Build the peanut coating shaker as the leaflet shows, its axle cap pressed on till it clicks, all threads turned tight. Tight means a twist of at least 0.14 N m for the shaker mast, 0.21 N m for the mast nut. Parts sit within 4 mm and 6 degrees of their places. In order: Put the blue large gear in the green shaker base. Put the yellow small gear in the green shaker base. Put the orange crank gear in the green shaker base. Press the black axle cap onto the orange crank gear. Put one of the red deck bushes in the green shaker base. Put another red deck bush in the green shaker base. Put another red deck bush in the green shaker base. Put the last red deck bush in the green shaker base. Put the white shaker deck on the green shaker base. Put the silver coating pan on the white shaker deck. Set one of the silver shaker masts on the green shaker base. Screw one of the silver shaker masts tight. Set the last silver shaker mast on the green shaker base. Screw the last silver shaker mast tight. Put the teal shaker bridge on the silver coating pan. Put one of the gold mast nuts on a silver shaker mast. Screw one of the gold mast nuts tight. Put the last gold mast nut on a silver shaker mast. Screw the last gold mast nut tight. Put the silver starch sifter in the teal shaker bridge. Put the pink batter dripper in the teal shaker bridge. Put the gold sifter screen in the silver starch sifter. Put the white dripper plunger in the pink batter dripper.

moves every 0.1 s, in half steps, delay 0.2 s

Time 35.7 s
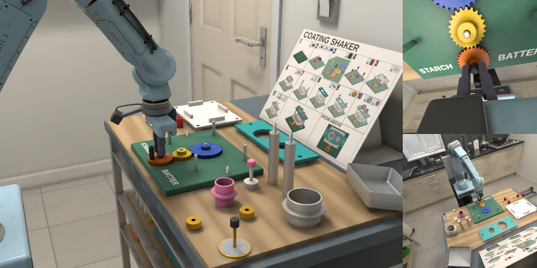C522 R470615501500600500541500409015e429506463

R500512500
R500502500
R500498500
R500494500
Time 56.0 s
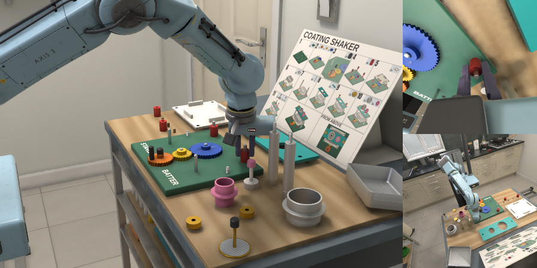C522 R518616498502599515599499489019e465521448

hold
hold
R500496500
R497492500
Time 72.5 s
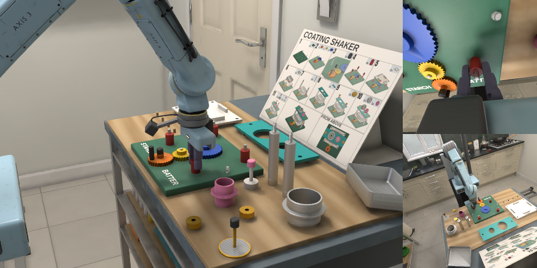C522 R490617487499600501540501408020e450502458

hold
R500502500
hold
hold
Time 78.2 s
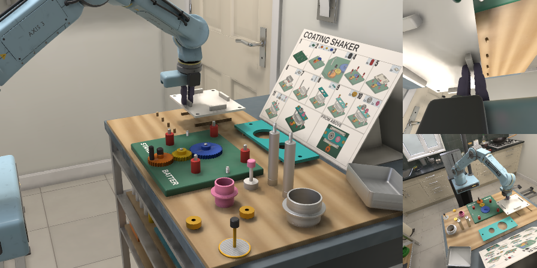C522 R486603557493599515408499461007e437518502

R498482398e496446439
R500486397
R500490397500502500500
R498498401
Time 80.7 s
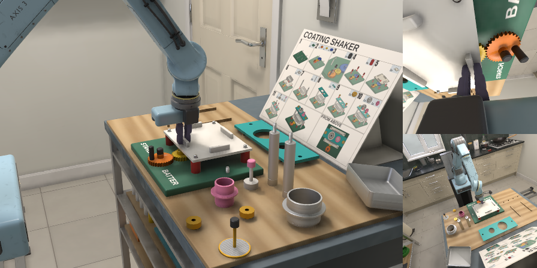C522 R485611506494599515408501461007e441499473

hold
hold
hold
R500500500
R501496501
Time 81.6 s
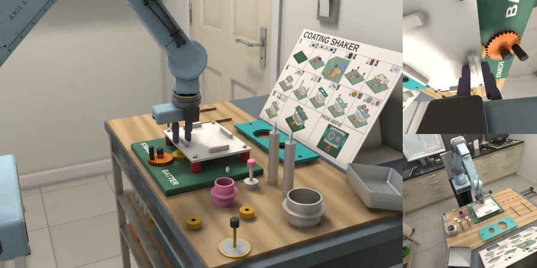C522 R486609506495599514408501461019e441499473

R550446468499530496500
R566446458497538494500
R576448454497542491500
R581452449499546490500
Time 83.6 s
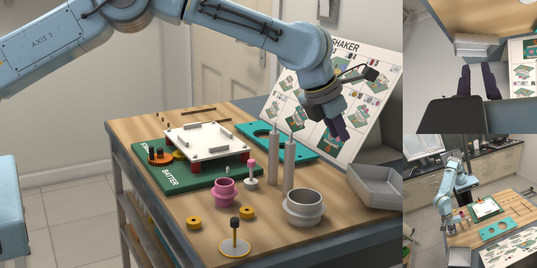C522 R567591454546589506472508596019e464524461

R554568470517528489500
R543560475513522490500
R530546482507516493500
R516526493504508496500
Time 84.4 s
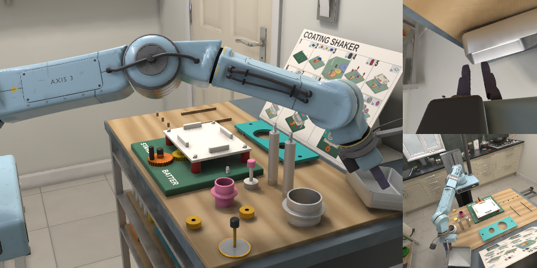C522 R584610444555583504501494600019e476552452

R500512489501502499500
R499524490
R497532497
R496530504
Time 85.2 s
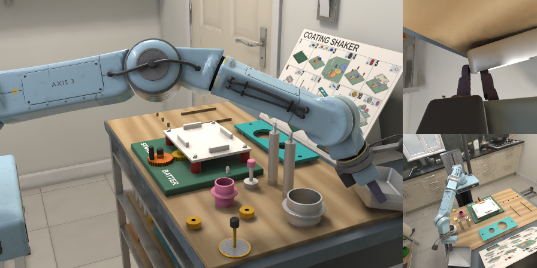C522 R583617444556583504502493600016e476554452

hold
R501500501501500499484
hold
hold
hold
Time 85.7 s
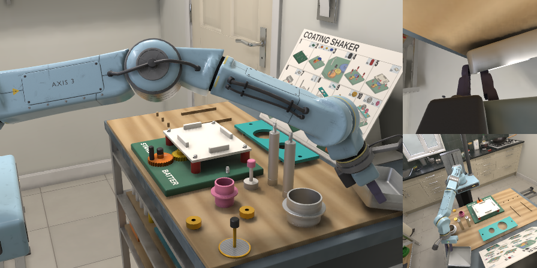C522 R583617444556582505502493600016e476553452

hold
hold
R499496499
R499480499
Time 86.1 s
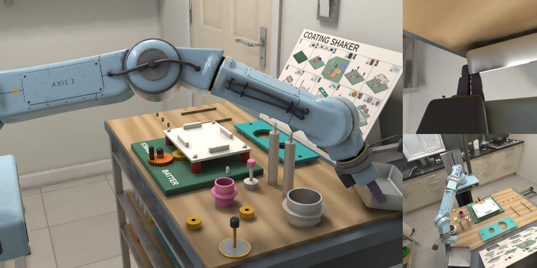C522 R583617444556582505502493600002e476553452

R500458500
R494434503
R484418507
R467408515501496499500
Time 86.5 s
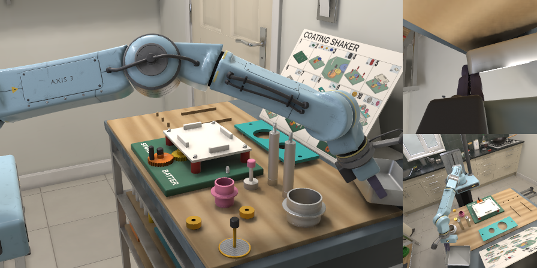C522 R583613444557582505502493600002e476551452

R452412525500492497500
R439422532500492497500
R430432537500492497500
R423442541501490496500e433396509
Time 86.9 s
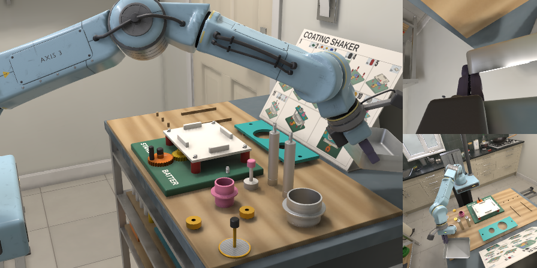C522 R576595447557582507499493600002e469532456

R417448544501488496500e431400501
R416458546501488496500
R413466551501488496500
R407476551501488496500
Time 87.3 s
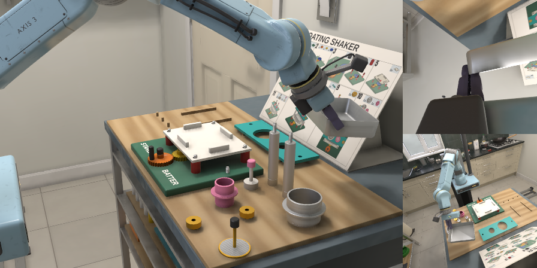C522 R560582456559580511491493599002e455509459

R407486551501488496500
R409498553503488497500
R413506551503488497500
R426514544501490496500
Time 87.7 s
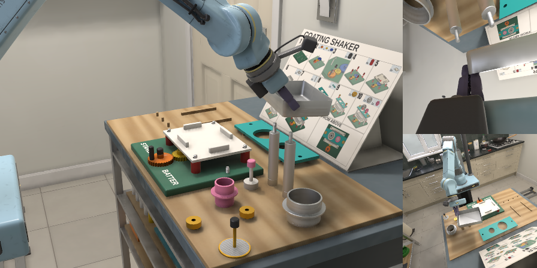C522 R540576467561577517481493598002e440493457

R437518536503492497500
R444522532503492497500
R443528533501492499500e508502439
R440536536501490499500e513508451
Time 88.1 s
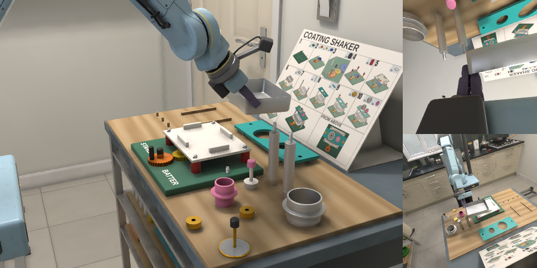C522 R523579477562576523473493596002e433486448

R437544542503490497500
R437554539504490496500
R443556536503492497500
R454550531501494499500
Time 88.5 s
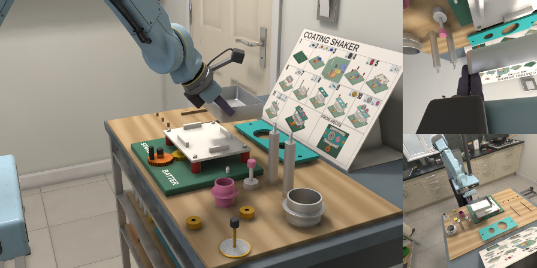C522 R510586485562574527467493594002e436488437

R470536521501496499500
R484518510
R496506501
hold
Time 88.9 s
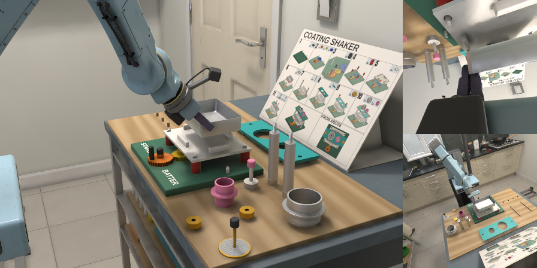C522 R500596491562572531462493592002e444495433

hold
hold
R497506503499496501500
R494512506497494503500
R496516504
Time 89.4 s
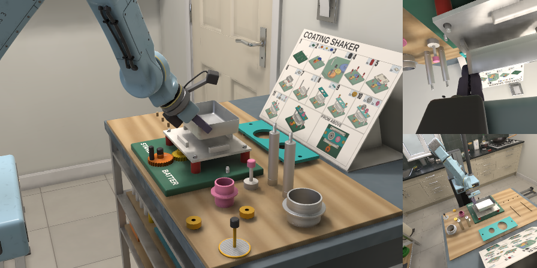C522 R499597491561572531462493592002e445495432

R497516500499500501500
R499516499
R500516500
R500518500
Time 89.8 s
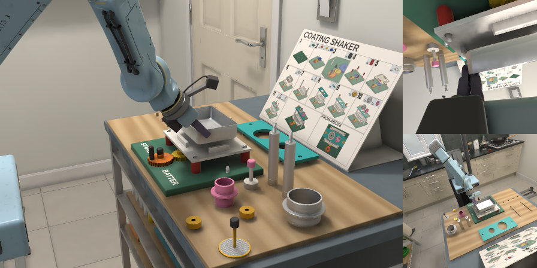C522 R499600492560574531460494591002e446497433

R500518500
R500514500
R500510500
R500506500
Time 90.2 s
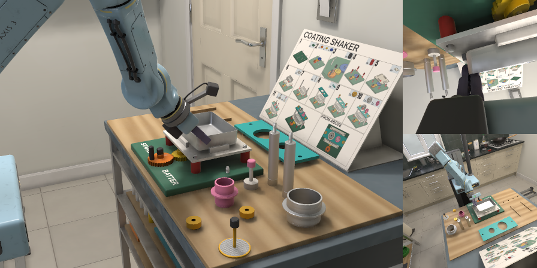C522 R499604492560574531460494591002e450500433

hold
hold
R500502500499500501528
hold
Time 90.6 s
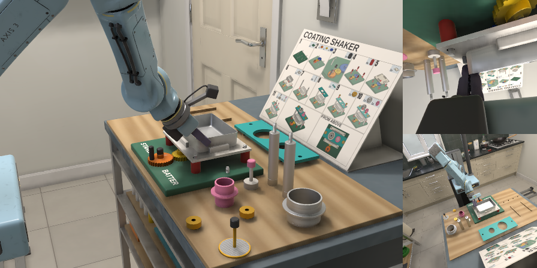C522 R499605492560574531460494591002e451501432

hold
hold
hold
hold
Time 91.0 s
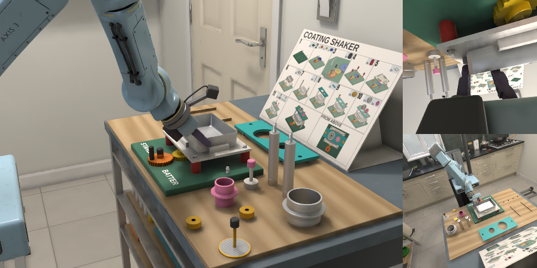C522 R499605492560574531460494591034e451501433

R500498497
R501492496
R501480496
R501466499500498500500
R509454497492488500500
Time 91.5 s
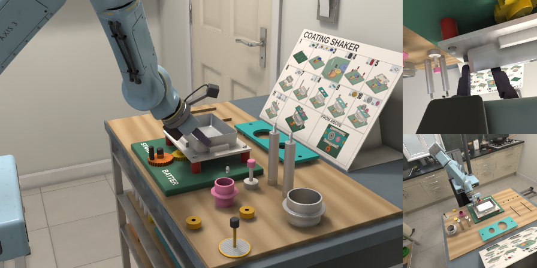C522 R499604491560574531460494591034e450501433

R523448492475472497500
R530452490466464497500
R528462495467462498500
R526474495472464500500
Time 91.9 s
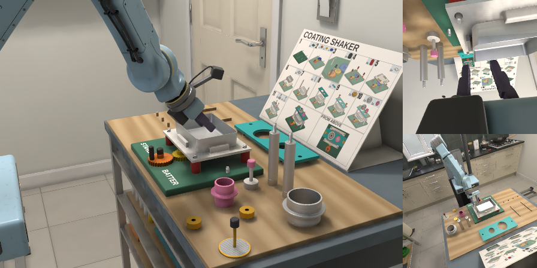C522 R502595490557577529448506585034e442492437

R527478493472464500500
R527478493469460500500
R534476492460446500500
R545474489452430499500
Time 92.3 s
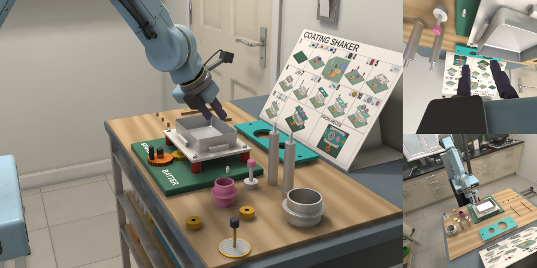C522 R508589489549583527427523564034e433487451

R550478488449418502500e524522522
R548484489449414505500e538528502
R548486486453408507500e547534493
R545490489457406511500e551540489
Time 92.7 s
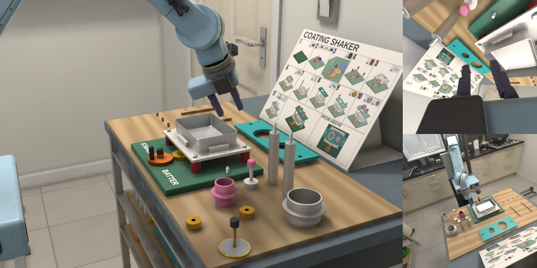C522 R517584487536591520407536506034e434489461

R541496488462406512500
R538500488467406512500
R534504486473410515500
R531508486477412517500
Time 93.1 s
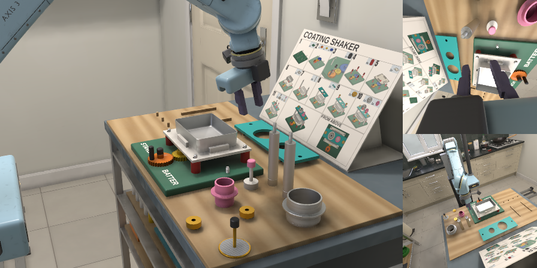C522 R527582484519598510426521435034e445498459

R527514488483422517500
R521516488489436514500
R514514492494458511500
R504506496499482504500
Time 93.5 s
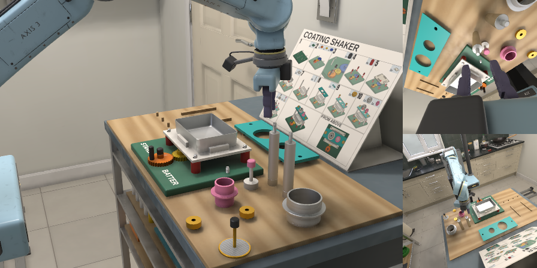C522 R533583481504600501477502403034e456509457

hold
R499498501
hold
R501514499
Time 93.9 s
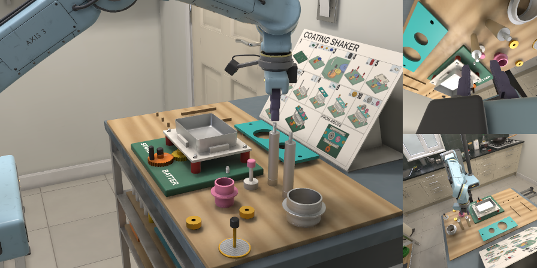C522 R534585480501600500490500400034e459514457

R501532499
R501546499500502503500
R500548500
R500548500500500500500
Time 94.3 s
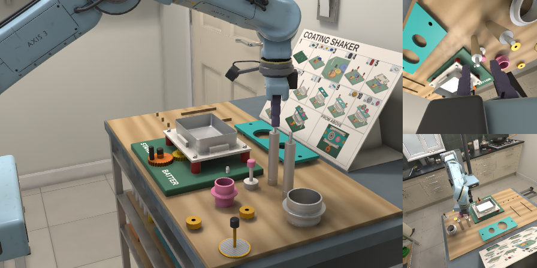C522 R535589480501600500490500401034e460515457

R500548500
R500540497
R499526496
R499512496
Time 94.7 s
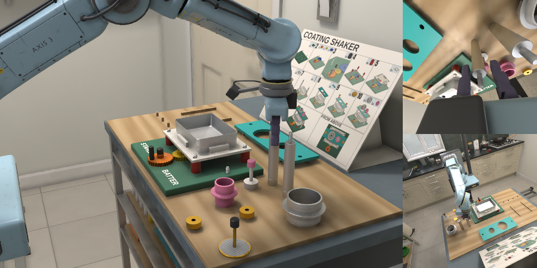C522 R535599480500600500489500401034e463519457

hold
R500502500
hold
R500500500500500500466
hold
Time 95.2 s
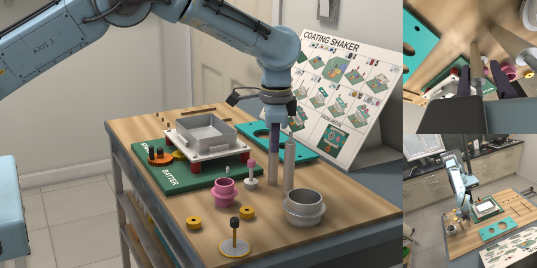C522 R535602480500600500489500401034e463520457

hold
hold
hold
hold
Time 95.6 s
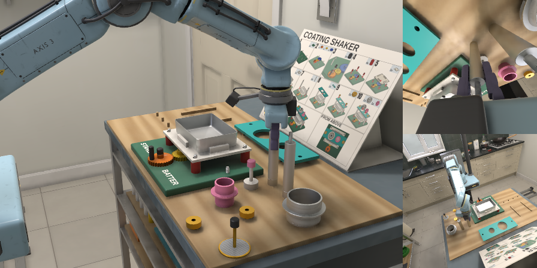C522 R535602480500600500489500401021e463520457

hold
R499488501500498500500
R499468504500496500500
R490446513500482500500
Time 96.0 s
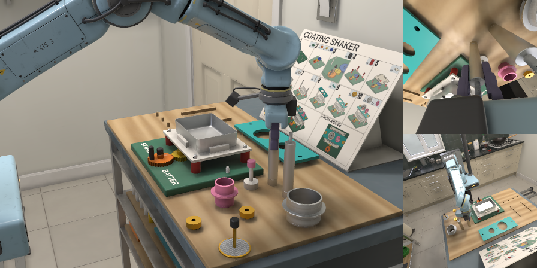C522 R535602480500600500489500401021e463520457

R477428525501458501500
R463422536501434501500
R453424546501416499500
R447436555501404499500
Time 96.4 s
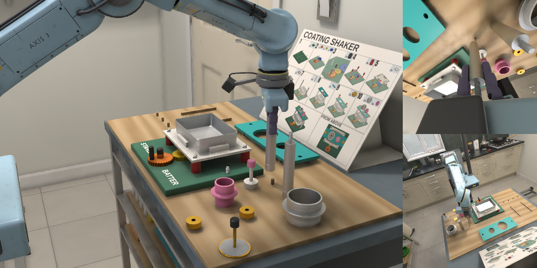C522 R532592482500600501505501400021e460515457

R446446556500398500500
R446456556500396500500e475470494
R446464553500396500500
R448472550500398500500
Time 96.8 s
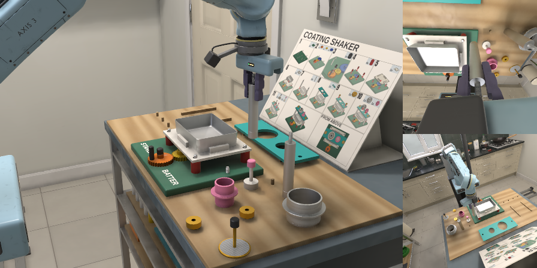C522 R521578493500600501568501427021e452505457

R450478552501396501500
R451482553501394501500
R454486553503396500500
R457494553501398499500
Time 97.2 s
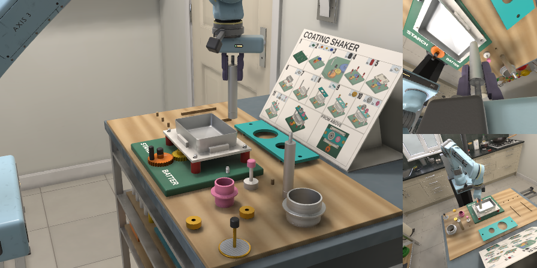C522 R510571505500600501600500496021e448500456

R458500552501398499500
R457506556500394500500
R458512557500396500500e513516513
R463524559500398500500
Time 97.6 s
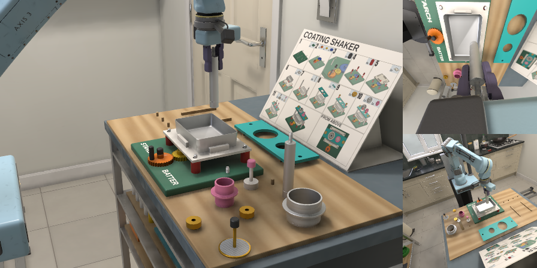C522 R500569516500600502574499567021e447499458

R463536559500396500500
R465550556500408500500
R468564548501424501500
R480568534501448501500
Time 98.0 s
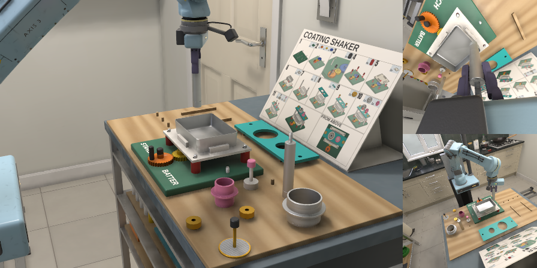C522 R491574529500600501505499600021e450503462

R491558517500472500500
R494538506500488500500
R499516501
hold
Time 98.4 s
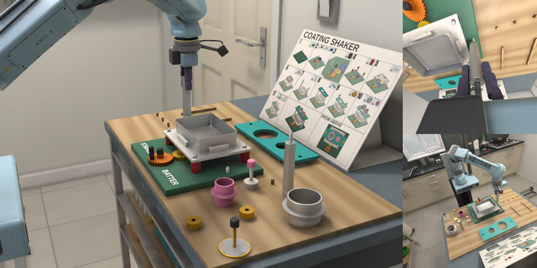C522 R487588536499600501464499593021e454511467

hold
R500502500
R500510500501500499500
R500518500
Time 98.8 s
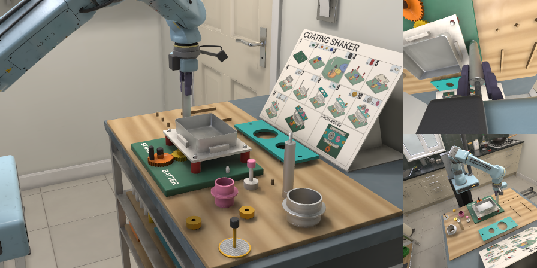C522 R487590537499600501463499593021e455512467

R500520500
R500520500499500499500
R500518500
R499516501500500500500
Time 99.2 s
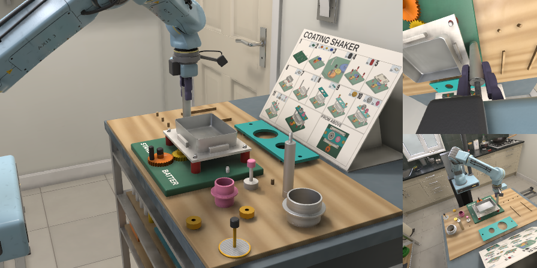C522 R487593537500600501463499593021e456513467

R500510500
hold
hold
R496504499500542500500e487488510
R493504499500584500500
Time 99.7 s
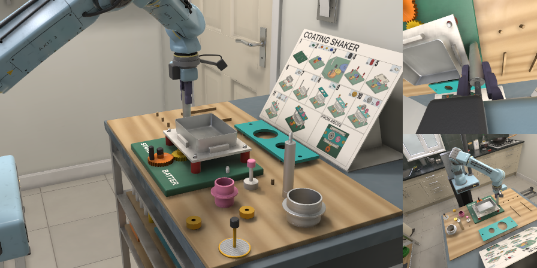C522 R487596537500600501463499593021e456514468

R490504498500602500500
R490504501501604501500
R491504503501606501500
R491504506500606500500
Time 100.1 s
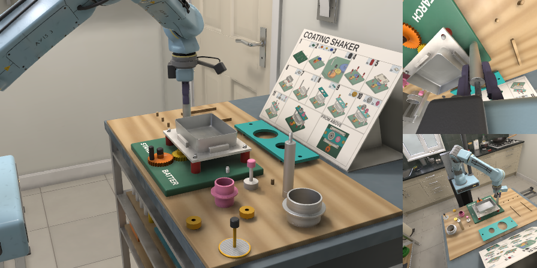C522 R485596537500600501510499599021e453511470

R493504507503608500500
R494504508503608500500
R496502510503610500500
R497502511501610499500
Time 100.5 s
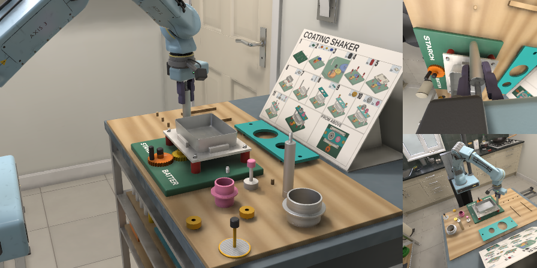C522 R484596538500600501578499563021e448507475

R500502511501610499500
R501502510503614500500
R503502511501616499500
R506502511501616499500
